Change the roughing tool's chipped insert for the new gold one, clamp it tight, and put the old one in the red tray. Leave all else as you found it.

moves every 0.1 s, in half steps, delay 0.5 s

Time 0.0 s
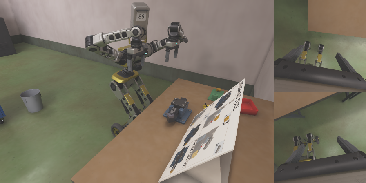C529 R499589485500600500435500424110e431555499 L562589527500600500435500424110e587561590

hold
R500496500 L500496500
R500484500e500484500 L500484500e500484500
R500470500e500468500 L500470500e500468500
R500458500e500458500 L500458500e500458500
R500448500e502454502 L500450500e496454500
R500448500e502454502 L500448500e496454500
R500458500e500458500 L500456500e498458500
R500462500e500460500 L500462500e500460500
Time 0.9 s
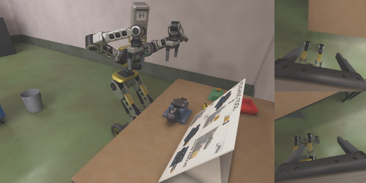C529 R499586485500600500435500424110e431551499 L562585527500600500435500424110e587557590

R500464500e500462500 L500464500e500462500
R500462500e500462500 L500460500e500462500
R500460500e500460500 L500460500e500462500
R500462500e500460500 L500462500e500462500
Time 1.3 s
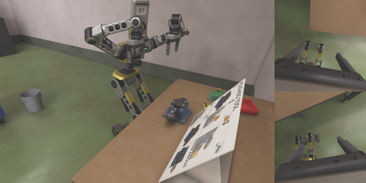C529 R499575485500600500435500424110e432541499 L562575527500600500435500424110e586547589

R500464500e500462498 L500464500e502462500
R500470500e498466496 L500472500e506464500
R500484500e498478496 L500484500e506478500
hold
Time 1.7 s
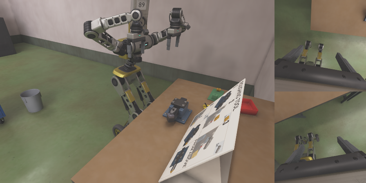C529 R499566485500600500435500424110e432533499 L562566527500600500435500424110e586539589

hold
R500498500
hold
hold
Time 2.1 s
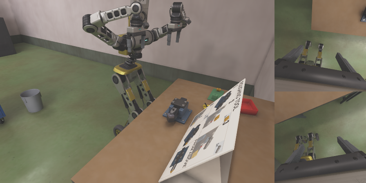C529 R499560485500600500436500424110e431525499 L562560527500600500435500424110e587532590

B500500498
B500500492
B500500484
B500500476
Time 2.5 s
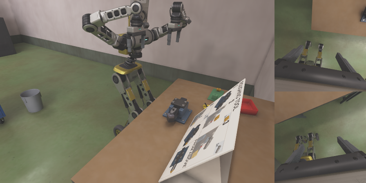C529 R499560485500600500435500424110e431526499 L562560527500600500435500424110e587532589

R498500500 B500500468
L498500500 B500500461
R498500500 B500500454
L498500498 B500500447
B500500441
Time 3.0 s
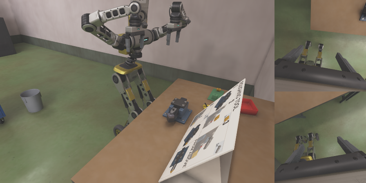C529 R495560485500600500433500426110e427526502 L560560525500600500433500426110e587532585

R498500500 B500500436
B500500431
B500500427
B500500423
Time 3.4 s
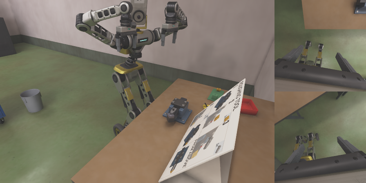C529 R480560486500600500424500435110e414526512 L549560517500600500424500435110e583532573

B500500421
B500500419
B500500418
B500500417
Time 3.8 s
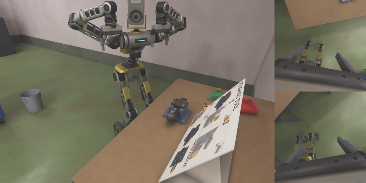C529 R457560491500600500413500451110e397526530 L531560507500600500412500452110e575532555

B500500418
B500500420
B500500422
B500500424
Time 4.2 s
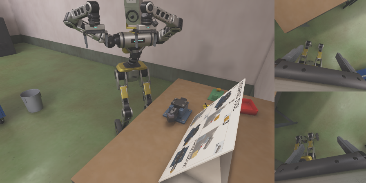C529 R431560503500600500403500474110e382526556 L508560501500600500403500474110e561532536

B500500427
B500500432
B500500437
B500500443
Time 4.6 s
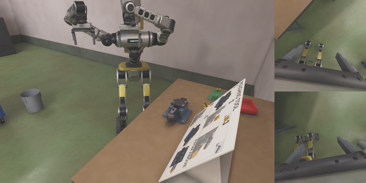C529 R409560521500600500400500499110e375526585 L482560501500600500400500499110e543532521

B500500449
B500500455
B500500462
B500500470
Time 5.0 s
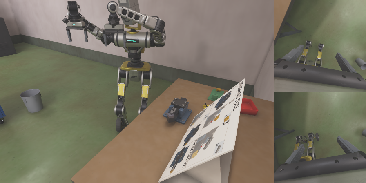C529 R394560541500600500402500520110e374526610 L461560506500600500402500521110e525532513

R502500498 L502500500 B500500478
B500500485
R500500498 L502500498
R500500498 B503500503
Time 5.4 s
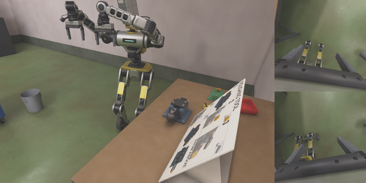C529 R386560557500600500406500535110e376526627 L447560512500600500406500535110e513532509

B510500514
B518500526
B526501537
R500500496 B534502547
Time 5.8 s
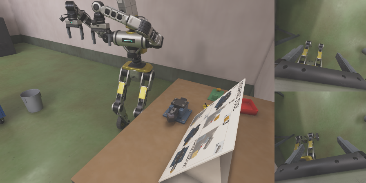C529 R384560563500600500409500541110e378526632 L442560515500600500409500541110e509532508

L502500498 B540502555
B545502563
B549503569
L502500498 B552504574
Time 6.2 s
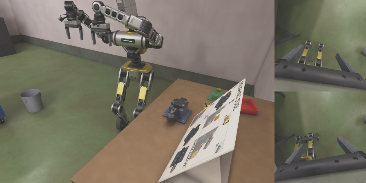C529 R384560552500600500406500535110e373526617 L445560507500600500407500536110e513532503

R502500498 B554504577
B555504578
B554504576
B552504574
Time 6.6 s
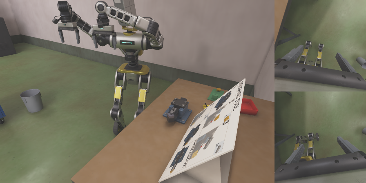C529 R388560516500600500402500518110e366525576 L456560483500600500402500519110e525532490

B549503570
B545503564
B539502556
B533501547
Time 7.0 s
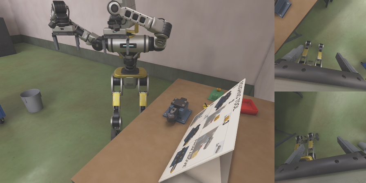C529 R404560471500600500400500495110e369525524 L478560454500600500400500495110e543532477

B526501537
R498500502 L496500502 B519501527
B511500515
R496498504
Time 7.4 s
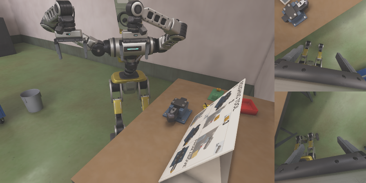C529 R426560435500600501403500475110e380525482 L503560434500600500403500475110e560532470

L496498502
R498500502
hold
hold
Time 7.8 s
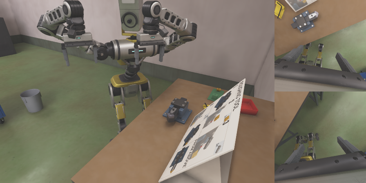C529 R440560420499600501406500465110e388525464 L516560426500600500406500465110e568532468

hold
R500500500500500500460 L516508507500500500460e519496509
R500500500500500500460 L535518512500502500460e543490521
R502500500500500500460 L565534522500504500460e572484538
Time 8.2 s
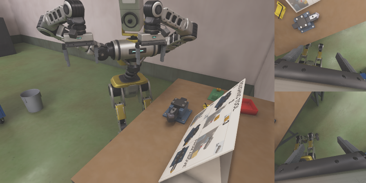C529 R440560420500600500407500464110e387526465 L516560426500600500406500465110e568532468

R500500500500500500460 L590546534500506500466e593488554
L608556541500506500500e605512559
L614560543500506500500e604534561
L616562543502506500500e598544564
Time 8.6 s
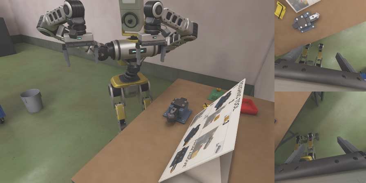C529 R440560419500600500407500464089e388526464 L518561427500600500406500465084e572531470

L616562541502508500500
L616562541500508500500
L618562543500506498500
L618560543502506498500
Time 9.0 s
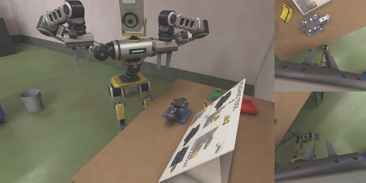C529 R440560419500600500407500464034e388526464 L538572434500600499405500469036e594533483

L614560541502506500500e547542589
L608558539500506500500
L598550536500506498500
L572538528500504498500
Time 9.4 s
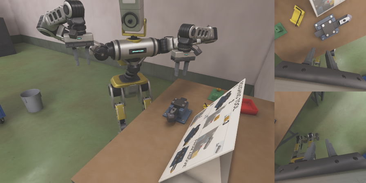C529 R440560419500600500407500464034e387526464 L564586444499600499403499474036e612545500

R500500500 L547524517500502498500
L522512507
hold
hold
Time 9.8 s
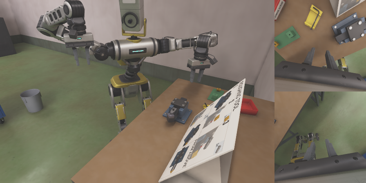C529 R440560419500600500407500464034e387526464 L588599453499600500402499479036e621554519

hold
hold
hold
R500500500500502500500
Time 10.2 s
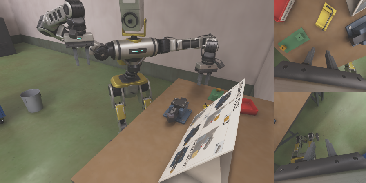C529 R440560419500600500407500464034e388526464 L597603456500600500402500480036e621556524

R496502498500504496500
R494506496500508492500
R490512493501514490500
R489516489501520486500
R489520487501524482500e479530509
R491522487503526480500
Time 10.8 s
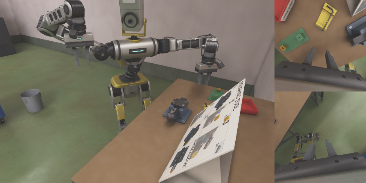C529 R440560419500600500406500465034e387526464 L596603456500600500402500480036e621556523

R493528486505530476500
R495534482508532472500e474560500
R499540480510534471500e476566501
R509542479512534469500e480572495
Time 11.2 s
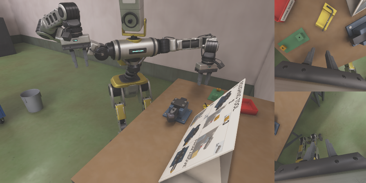C529 R438563418510600500403509477034e383532465 L596603456500600500402500480036e621556523

R521546477516534467500e487580487
R535548478520532467500e493586482
R549548477524530465500e501588476
R565546478526528466500e512590467
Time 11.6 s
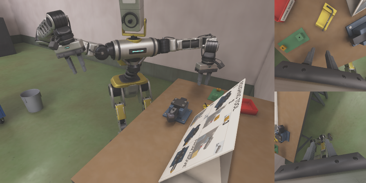C529 R436570414528596501404528500034e378545466 L596603456500600500402500480036e621556523

R583542481530524466500e525592459
R601534486532518468500e537584450
R615528493534514470500e547574447
R626520500536510474500e560568442
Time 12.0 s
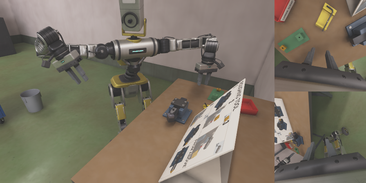C529 R442580409552585503418549529034e376563462 L596603456500600500402500480036e621556524

R634514504535504480500e572558436
R636508508535500488500e582544433
R634508512532498496500e590530433
R627512514528496506500e598516436
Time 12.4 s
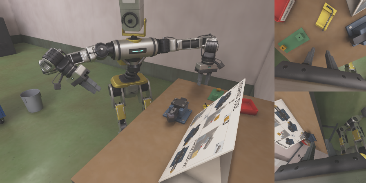C529 R462589406572568511438557554034e384582451 L596603456500600500402500480036e621556523

R620520511523494515500e604502438
R610526507518492525500e608486442
R600530504512494533500e609470449
R590530506504494538500e609460459
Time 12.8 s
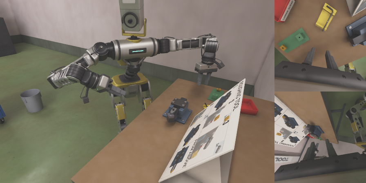C529 R491591408580554527445547569034e402592436 L596603456500600500402500480036e621556523

R578532505497496542500e604454468
R566528500491500544500e598446478
R556522497487502543500e593442488
R546516495483504543500e586442497
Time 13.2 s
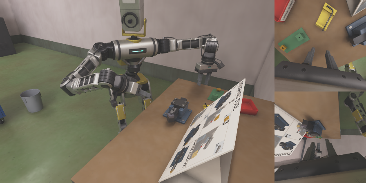C529 R517596410569560540436526572034e426589424 L596603456500600500402501480036e621556523

R537510492479506541500e582442503
R529502488478508537500e572442508
R521496485476510533500
R515492485476510529500
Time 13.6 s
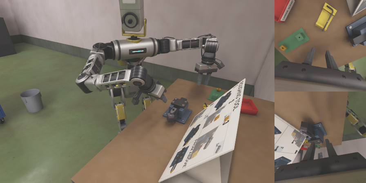C529 R534602411546580539429506570034e449578419 L596603456500600500402500480036e621556523

R513488485476508525500
R509488485479508521500
R505486486483508515500e527466514
R503488490485508511500
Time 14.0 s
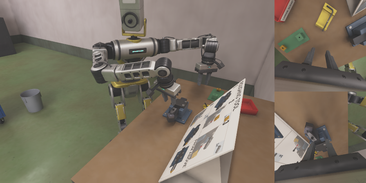C529 R541604409521595524433496574034e465566421 L596603456500600500402500480036e621557523

R502490492490506507500
R502496496494502506500
hold
R500500500
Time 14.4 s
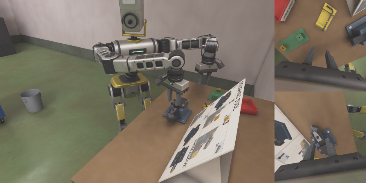C529 R544601406505600507438498579034e474558424 L596603456500600500402500480036e621557523

hold
hold
R500514500500500500488
R500530500
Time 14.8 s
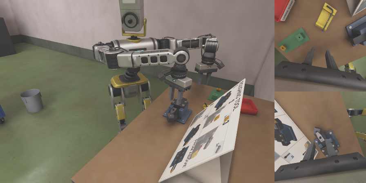C529 R544599404500600500441500581034e476556426 L596603456500600500402500480036e621556523

R498542500
R498544500
R500536500
R502526500
hold
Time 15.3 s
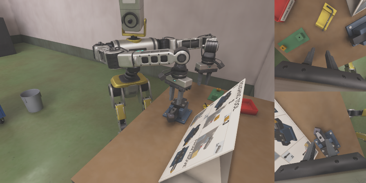C529 R544602404500600500441500581022e476557425 L596603456500600500402500480036e621556523

R500504500
hold
R500500500500500500478
hold
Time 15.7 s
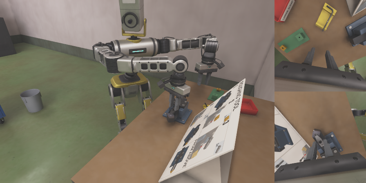C529 R544610404500600500441500581022e475561425 L596603456500600500402500480036e621556523

hold
hold
hold
hold
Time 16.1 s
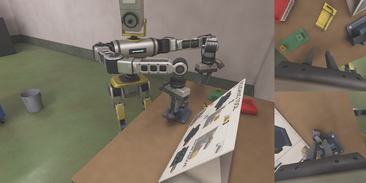C529 R544611404500600500441500581018e475562425 L596603456500600500402500480036e621556523

R500500500500462498500
R500500500500422498500
R500500500500408500500
R500500500500414500514
R500500500500446500503
R500500502
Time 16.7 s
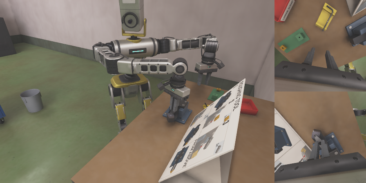C529 R544611404500600500432500574008e475562425 L596603456500600500402500480036e621556523

R495500512
R495498522500500500500
R507498516
R516500503
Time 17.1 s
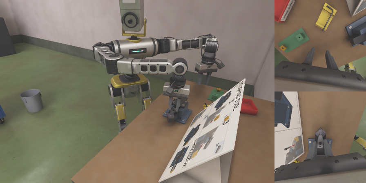C529 R544611404500600500403500525018e475562425 L596603456500600500402500480036e621556523

R509500477
R497500458
R486500465
R482500493
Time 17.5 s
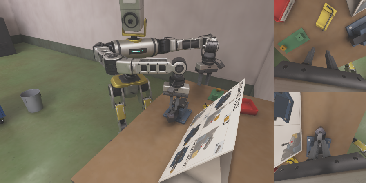C529 R545611407501600500403500524011e474562424 L597603456500600500402500480036e621556523

R491500523
R503500542
R514500535 L500498502
R517500509
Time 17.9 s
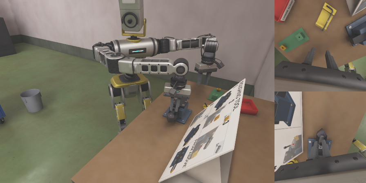C529 R544611402500600501403499524011e476561425 L596603456500600500402500480036e621556524

R508500474
R495500454
R484500459
R483502491
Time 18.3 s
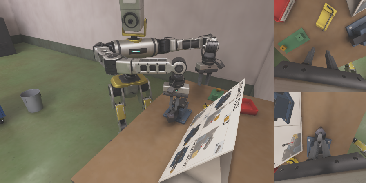C529 R545611407501600500403501524011e474562424 L597603456500600500402500480036e622556524

R490500525
R505500546
R517500545
R517500511
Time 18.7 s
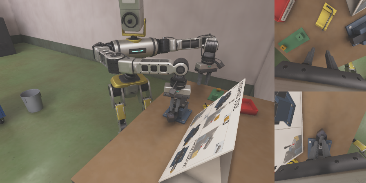C529 R543611401500600501403500524011e476561425 L596603456500600500402500480036e621556524

R508500472
R495500454
R483500457
R483502491
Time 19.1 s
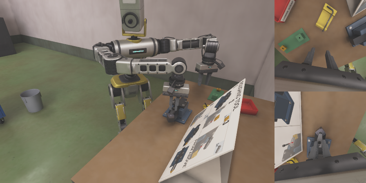C529 R545611407501600500403501524011e474562424 L597603456500600500402500480036e622556524

R492500526
R505500546
R519500547
R517500513
